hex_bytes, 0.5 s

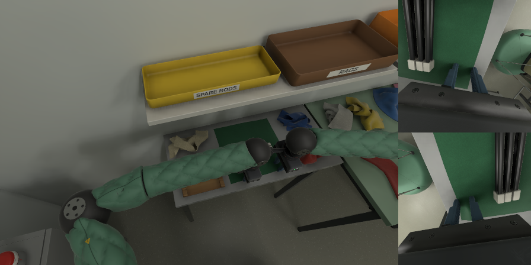R 308 735 288, 0 100 0, -24 0 97, 23. L 162 735 252, 0 100 0, 24 0 -97, 30. Base. Camera 748, -2 85 52, 100 3 0

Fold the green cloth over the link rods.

7FD8617FC80B80E802E2C7FB7A77FB8077F97FEF18800800800
